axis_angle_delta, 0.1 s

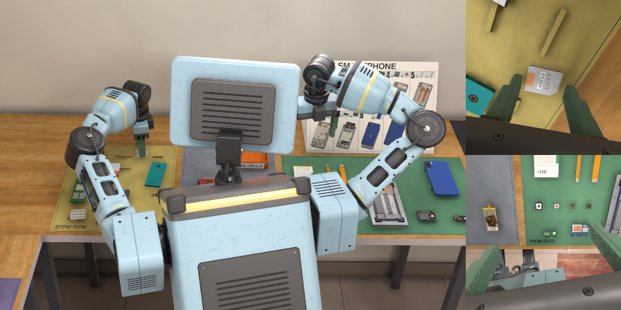R 329 -281 244, 0 0 -100, 0 -100 0, 110. L 655 168 27, 0 -1 -100, 100 -1 0, 51. Base. Camera -1095 317 1370, 76 -20 -62, -24 -97 2

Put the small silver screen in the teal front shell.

right position: 0.0 0.0 0.0
left position: 0.0 0.0 -0.8; rotation: -0.53 -0.27 -0.81 0.1
base: 0.0 0.0 0.0
